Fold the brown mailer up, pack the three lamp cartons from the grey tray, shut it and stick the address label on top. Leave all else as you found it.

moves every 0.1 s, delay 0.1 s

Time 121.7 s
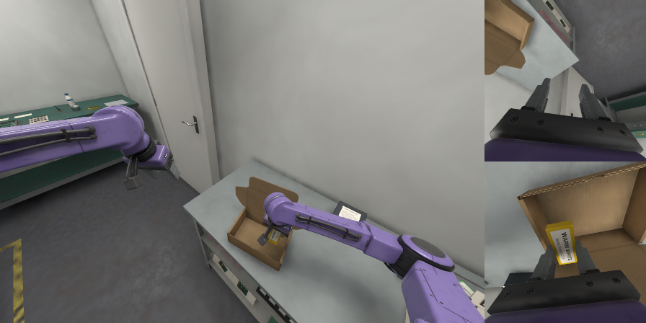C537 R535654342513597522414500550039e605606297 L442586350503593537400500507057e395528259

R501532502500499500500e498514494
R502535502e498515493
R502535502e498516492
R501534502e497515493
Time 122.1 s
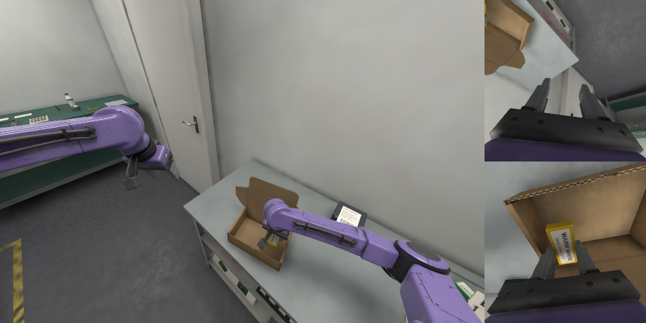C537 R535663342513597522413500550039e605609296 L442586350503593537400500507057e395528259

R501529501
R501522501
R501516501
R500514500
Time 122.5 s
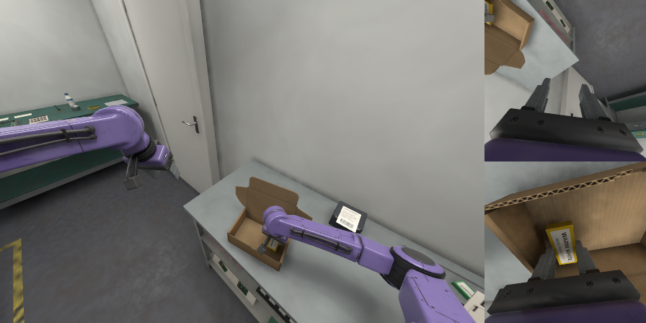C537 R536672343513597522413500550039e604613294 L442586350503593537400500507057e395528259

R500513500
R500512500
R500508500
R500504500500500500513
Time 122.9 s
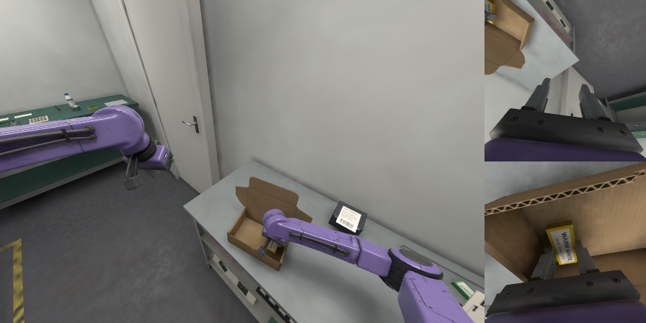C537 R536676343513597522413500550039e604614293 L442586350503593537400500507057e395528259

hold
hold
hold
R500498500
R500485499e502496501
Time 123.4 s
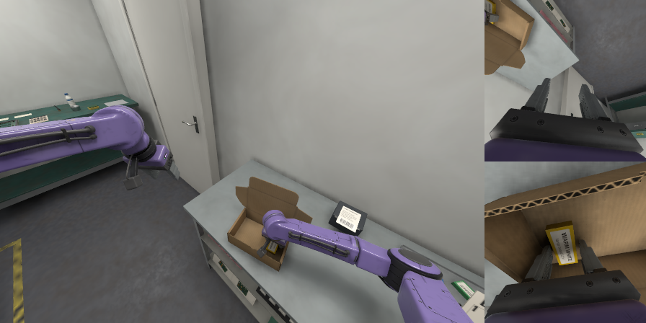C537 R536677343513597522413500550052e603615293 L442586350503593537400500507057e395528259

R499469498e503491503
R499456498e504486506
R501450496e506482506
R513446486497497499500e517475500
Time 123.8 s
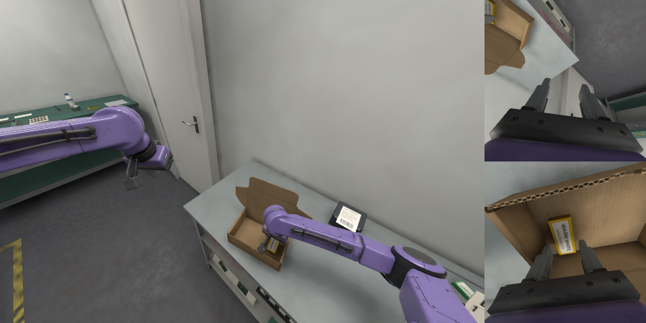C537 R535668343513597523413500550052e604612294 L442586350503593537400500507057e395528259

R528441476495495498500e531467490
R543440469493493498500e540461479
R555441467492492498500e545457468
R564446469491492498500e547457457
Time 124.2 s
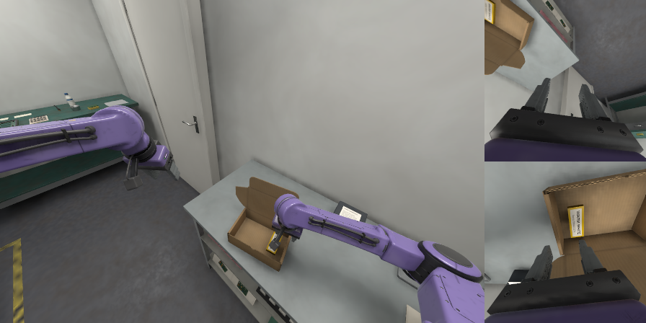C537 R544649336513597519411503545052e612603292 L442586350503593537400500507057e395528259

R570453472491491498503
R575461476492491498500
R580469480492490499500
R584477483493490499500
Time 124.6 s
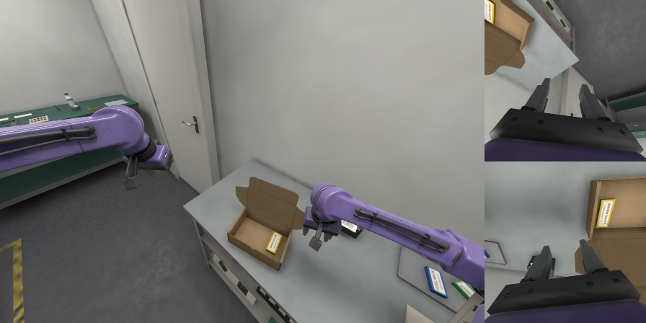C537 R566634328513598513407508535055e627589276 L442586350503593537400500507057e395528259

R586484486494490500500
R588492488495491500500e510460429
R588497490497491501500
R588502490498491501500
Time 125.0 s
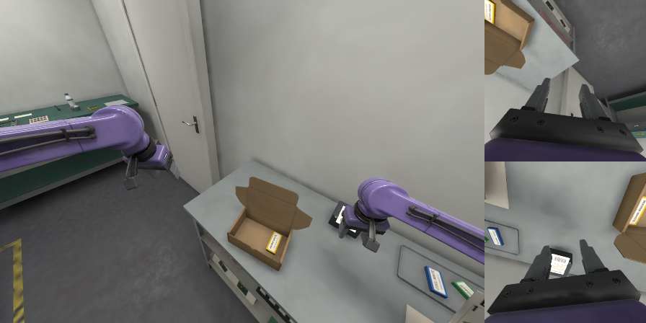C537 R597630324511599507403509523055e635573248 L442586350503593537400500507057e395528259

R588506489499491501500
R587509487500491502500
R586512486501491502500
R586514484502491502500
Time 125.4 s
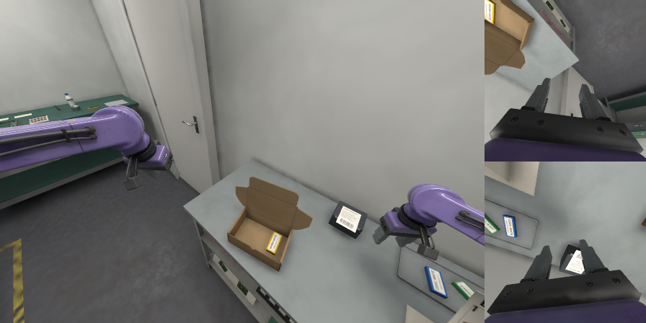C537 R621632321508599508401507515055e634568236 L442586350503593537400500507057e395528259

R585515482503491502500
R584516479504491502500
R582517477504491501500
R582517474504492501500
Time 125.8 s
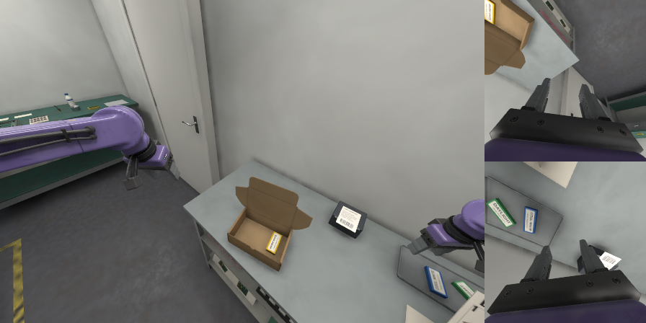C537 R648637316504599511400504505055e632569228 L442586350503593537400500507057e395528259

R580517471504492501500
R579516468504492502500
R578516466505492502500
R576515463505492502500
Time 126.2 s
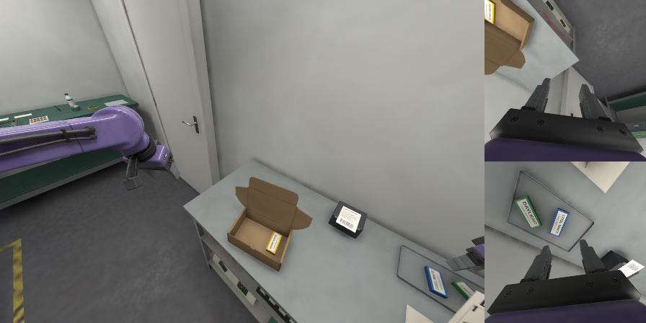C537 R674642307501599516400501496055e632572226 L442586350503593537400500507057e395528259

R571514463505493501500
R551510472503495500500
R528505484
hold
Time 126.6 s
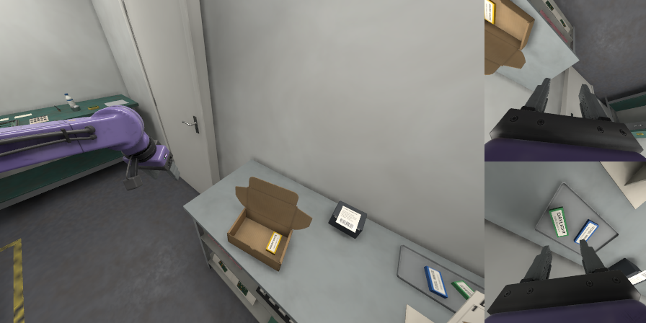C537 R695646296497598521401499489055e633577231 L442586350503593537400500507057e395528259

hold
hold
hold
R501515502
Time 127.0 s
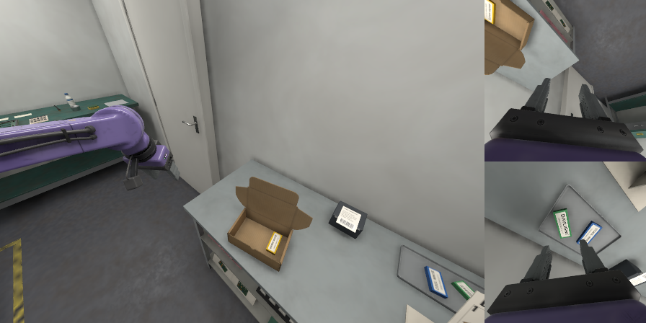C537 R697646295498598521401500489055e634577231 L442586350503593537400500507057e395528259

R501530504499500500500
R500543506498500500500
R500547506
R500548506498500500500
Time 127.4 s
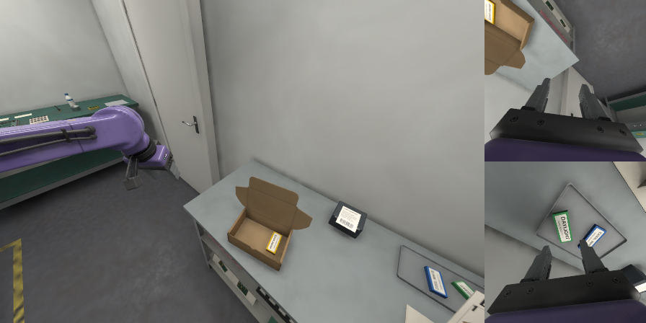C537 R697656297498598520401500489055e634579235 L442586350503593537400500507057e395528259

R500548505
R500547505
R500545505499500499500
R501532503
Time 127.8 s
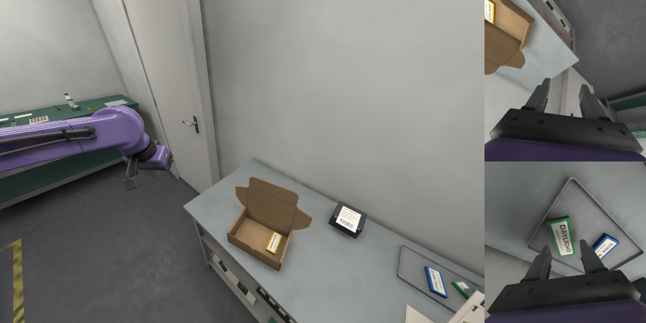C537 R697671298497598518401499489055e635582244 L442586350503593537400500507057e395528259

R501517502499500499481
hold
hold
hold
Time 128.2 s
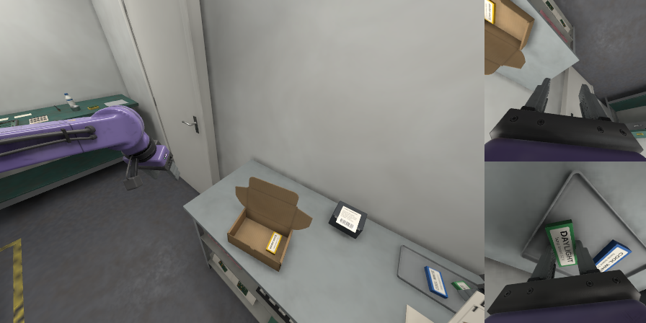C537 R697678299498598517401500489039e635584250 L442586350503593537400500507057e395528258

R500498500
R500486500500500500496
R496473502
R478467512499502500500
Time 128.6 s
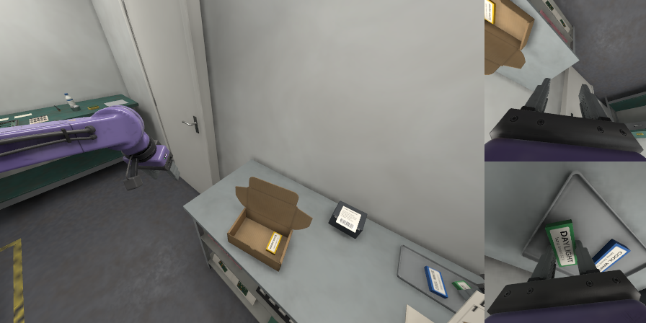C537 R697676299498599517401500489039e635584249 L442586350503593537400500507057e395528258

R458468525497504501500
R441471535496506500500
R432473539495508501500
R427475537495508501500
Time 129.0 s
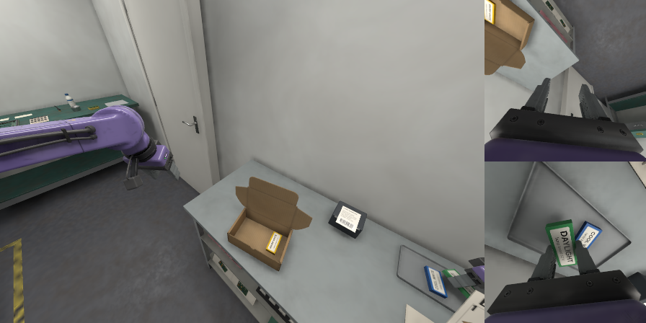C537 R684666307498599515400499493039e635581240 L442586350503593537400500507057e395528259

R424476534495509501500
R423477529495509501500
R421477525495510502500
R419478521494510502500
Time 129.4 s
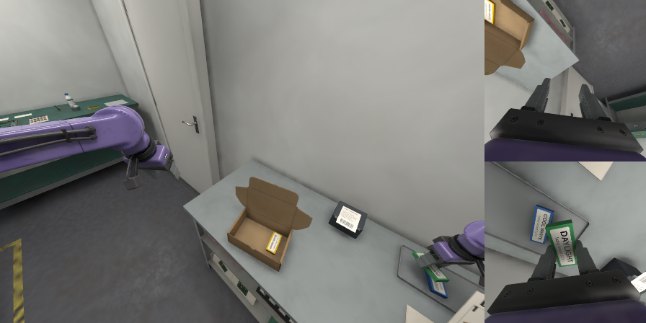C537 R660658317499600510400499503039e634577236 L442586350503593537400500507057e395528259

R417479517494510502500
R416481512494510501500
R415483507495511501500
R414484503496511501500
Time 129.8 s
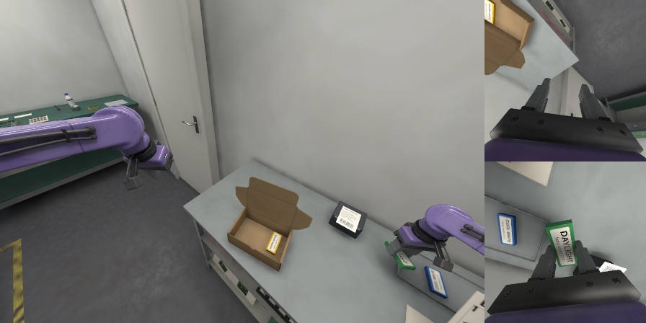C537 R634651322499600504401498515039e635576238 L442586350503593537400500507057e395528259

R414486499496511500500
R413488497497510500500
R413491496498510499500
R413494496499510499500
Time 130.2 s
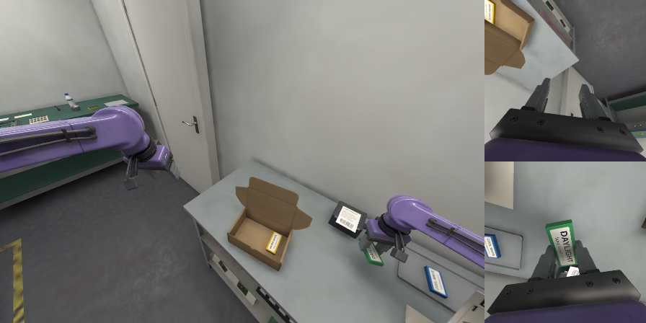C537 R607647322500600501404500526039e635576243 L442586350503593537400500507057e395528259

R413497498501509499500
R414500502502509499500
R414502507503508499500
R416505514504508498500e478522573
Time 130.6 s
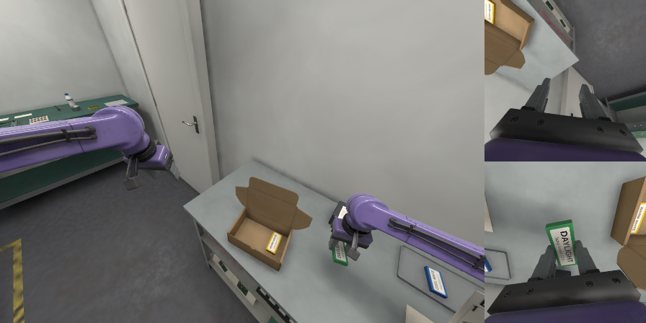C537 R580646322502600501407502536039e634579255 L442586350503593537400500507057e395528259

R417507521505507498500e469526577
R419509528506506498500
R421510534507506498500
R424511541507505498500
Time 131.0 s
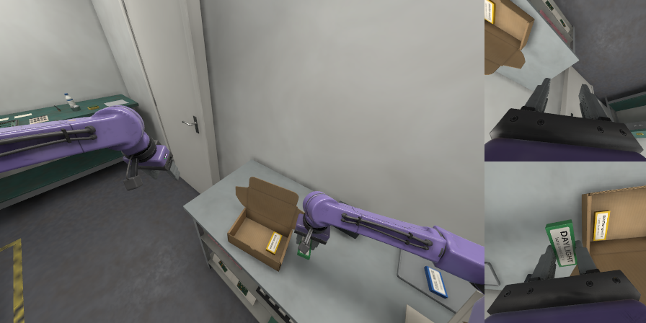C537 R554648328506600506410503543039e626587279 L442586350503593537400500507057e395528259

R427512546507505499500e438517562
R431513551507504499500e435516553
R437512550506504499500e437513543
R455509537e451509529
